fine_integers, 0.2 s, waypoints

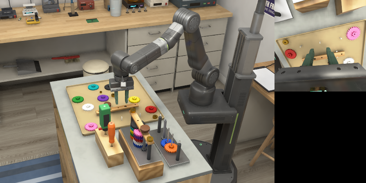R 539 257 132, -1 0 -100, 99 11 -1, 36. Base. Camera 657 1629 1084, -12 -83 -55, -99 12 3
53895,25703,13211,-20910,-23316,158,3645,0,0,0

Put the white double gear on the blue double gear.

57696,22394,11584,-20832,-23442,265,3645,3,6,-1
